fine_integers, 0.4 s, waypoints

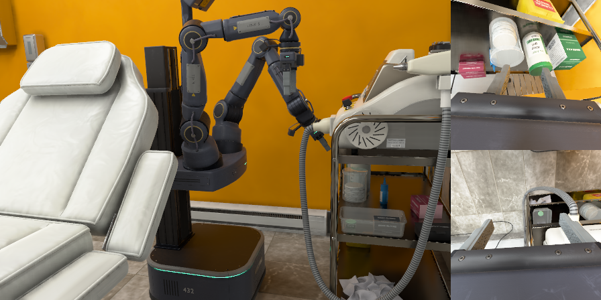R 425 -236 962, 0 0 -100, 0 100 0, 110. L 513 157 695, 48 37 -79, -31 92 24, 52. Camera 632 -1536 1050, -32 93 -21, 95 31 -5
42482,-23570,96174,4,-31402,6,11000,51303,15676,69544,-3071,25239,4394,5181

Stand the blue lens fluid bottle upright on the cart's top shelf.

42469,-23560,96188,1,-31406,8,11000,57594,7681,58543,-4162,23862,2667,5181
